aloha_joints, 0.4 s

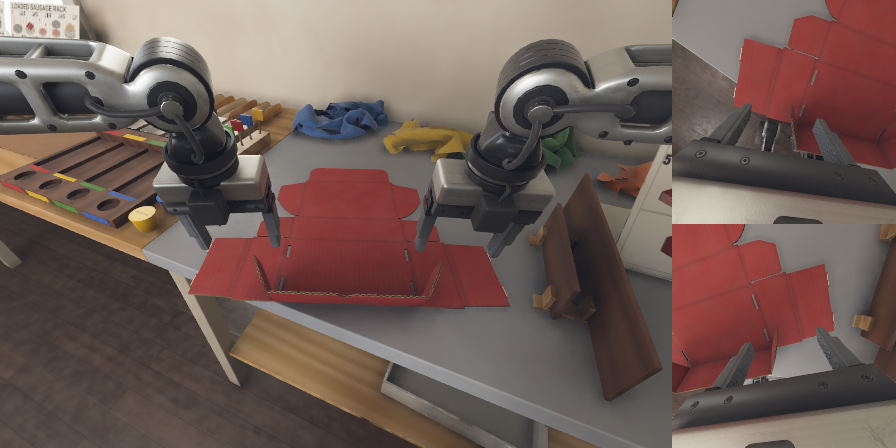R joints 109 44 -102 115 -85 82 -107, 417 -150 95, 14 2 -99, -5 -100 -2, 87. L joints 110 43 -103 115 -84 80 -107, 418 146 95, 14 -2 -99, 5 -100 3, 87. Torso joints 299. Base. Head 2 41. Camera 124 3 380, 76 3 -65, 4 -100 0
[1.912, 0.755, -1.806, 1.999, -1.468, 1.401, -1.867, 0.79, 1.894, 0.768, -1.781, 2.006, -1.481, 1.425, -1.865, 0.79, 0.299, 0.000, 0.000, 0.000, 0.036, 0.715]

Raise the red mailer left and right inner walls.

[1.834, 0.770, -1.841, 1.744, -1.382, 1.433, -2.207, 0.97, 1.807, 0.788, -1.799, 1.757, -1.413, 1.460, -2.199, 0.97, 0.299, 0.000, 0.000, 0.000, 0.036, 0.715]
